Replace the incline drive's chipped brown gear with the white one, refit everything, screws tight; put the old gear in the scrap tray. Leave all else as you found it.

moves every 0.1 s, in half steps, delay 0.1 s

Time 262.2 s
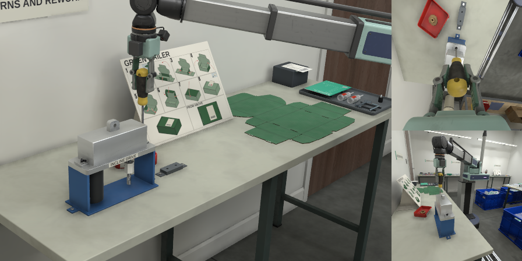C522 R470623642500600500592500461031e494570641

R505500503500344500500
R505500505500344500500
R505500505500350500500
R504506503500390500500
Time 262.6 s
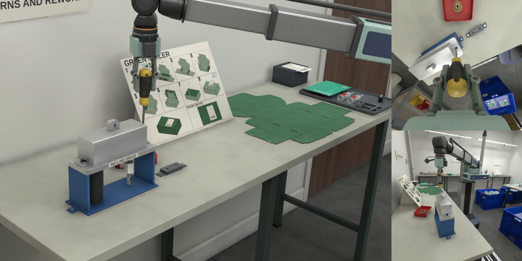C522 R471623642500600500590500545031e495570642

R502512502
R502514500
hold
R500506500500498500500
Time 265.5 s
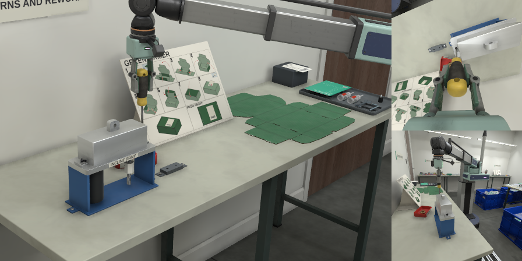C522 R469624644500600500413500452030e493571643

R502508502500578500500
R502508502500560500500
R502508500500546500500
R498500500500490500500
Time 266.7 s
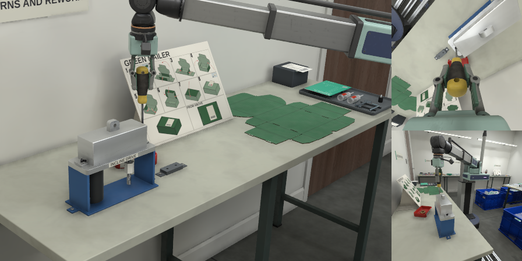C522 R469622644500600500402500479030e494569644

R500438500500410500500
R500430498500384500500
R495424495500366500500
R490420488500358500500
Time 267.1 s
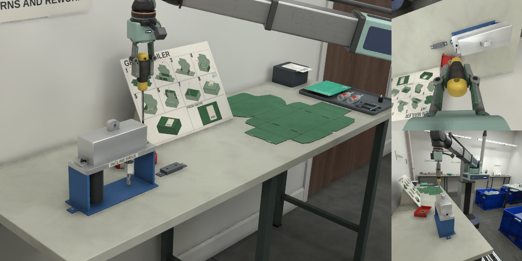C522 R469612644500600500423500436030e494561644

R480422478500356500500
R470432465500356500500
R457444450500356500500
R447458438500356500500
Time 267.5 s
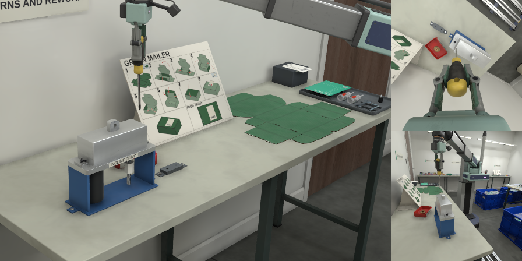C522 R466600640500600500492500400030e491550641

R439472428500356500500
R436484424500356500500
R434496423500356500500
R432504421500356500500
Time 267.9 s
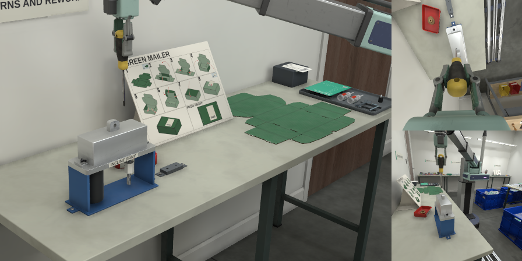C522 R456595629500600500566500425030e481545632

R432510421498356500500
R434516421498354502500
R436526426498354502500
R439536428500356502500
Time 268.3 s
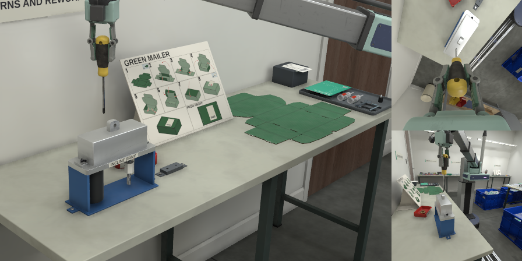C522 R445597617501600500600499496030e470545620

R447546438500356500500
R459550451500356500500
R472550468500356500500
R484548480500358502500
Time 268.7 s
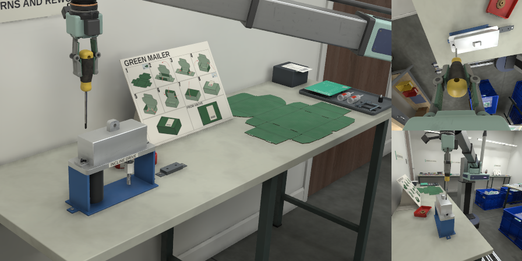C522 R437604607501600500572499569030e461551611

R490540490500378502500
R497528495500402500500
R498516498500438500500
hold
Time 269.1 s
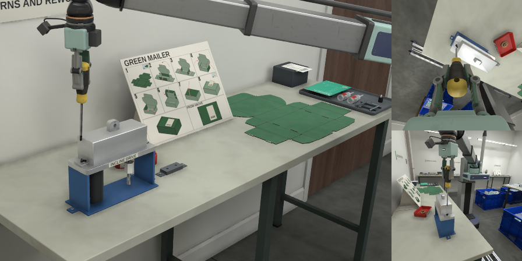C522 R435611605500600500515500599030e460557608

hold
hold
hold
hold
R504478503500514500500
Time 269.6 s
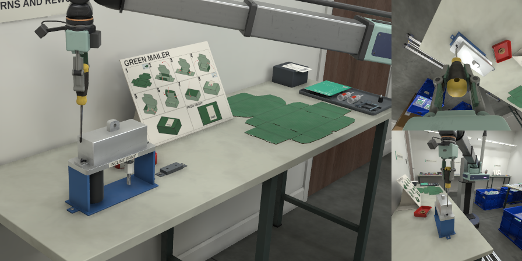C522 R435611605500600500506500600030e460558608

R511454506500530500500
R537434520500554500500
R569432534500572500500
R606458552500584500500
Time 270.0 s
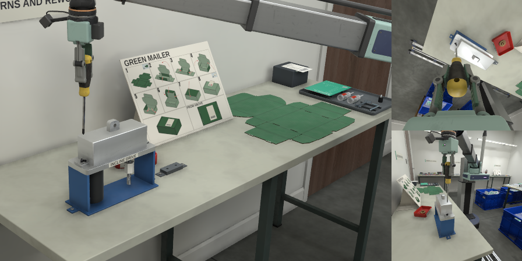C522 R438604606500600500524500597030e461554609

R634492566500588500500
R646526573500590500500
R652544576500590498500
R652554576500592498500
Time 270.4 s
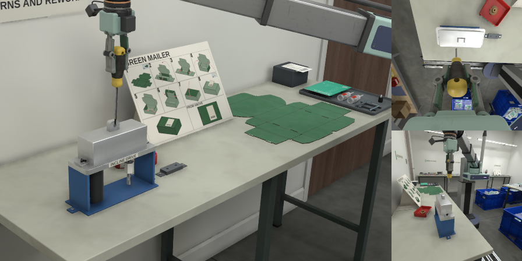C522 R459603617500600500567500574030e480551618

R652558576500592498500
R652558576500592500500
R650558575500590500500
R650558575500590500500
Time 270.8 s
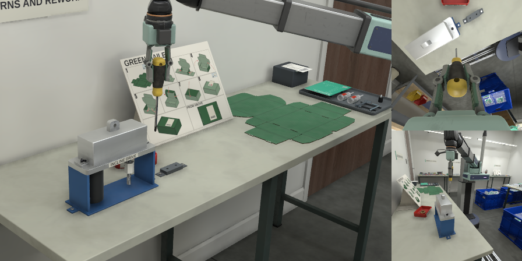C522 R483612629500600500595500532030e504559629

R650558575500590498500
R652558576500592498500
R650560575500592498500
R644568572500592500500
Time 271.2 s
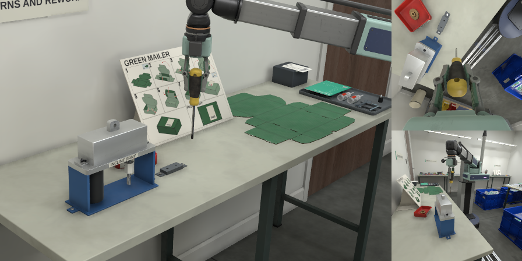C522 R508622641500600500598500482030e529568640

R635578568500590500500
R615590556500590500500
R591600545500588498500
R561604529500576498500
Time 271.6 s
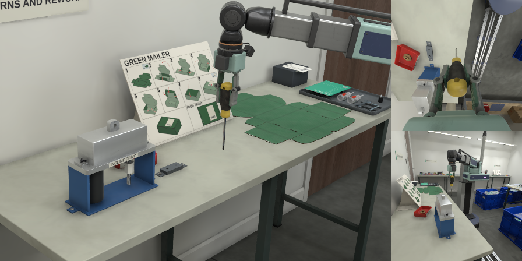C522 R529635652500600499577500436030e552579649

R539600520500560498500
R518588510502538500500
R509574504
R502556500
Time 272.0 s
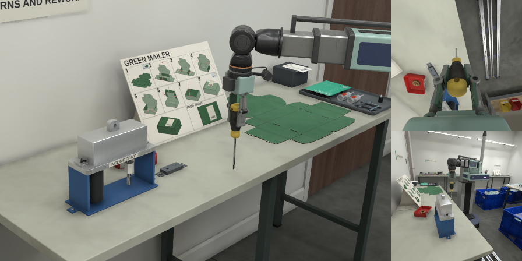C522 R535651655500600500553500415030e560593653

R500540498500502500500
R493524496
R484512491
R469508481
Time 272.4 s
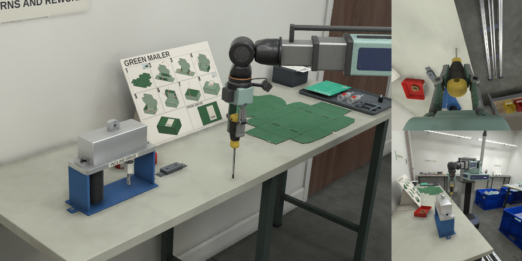C522 R535657655500600500551500414030e560599652

R453512472
R438520463
R427530457
R416544452
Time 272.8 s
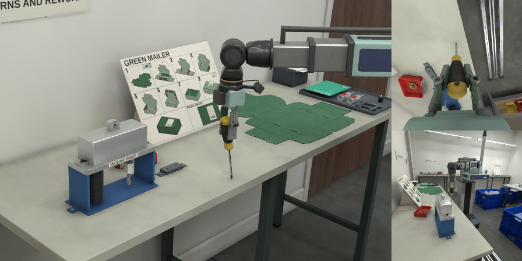C522 R528658651501600501551500414031e554600649

R411560447
R411576447
R418588451
R429594457
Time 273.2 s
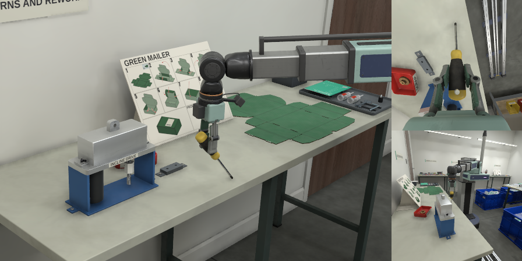C522 R514667643501600501551500414031e540607643

R440598465
R455594472
R465588481
R478576487
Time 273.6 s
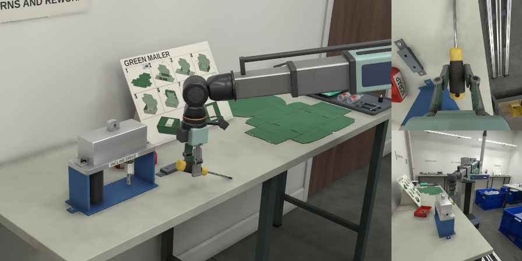C522 R505683637501600500551500414031e529620638

R485564493497500504500
R493542496
hold
hold
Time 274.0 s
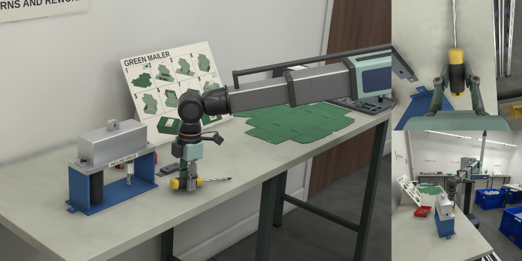C522 R502692636500600500551500414031e526629636

hold
hold
R500502500500500500510
R500502500500500500506
hold
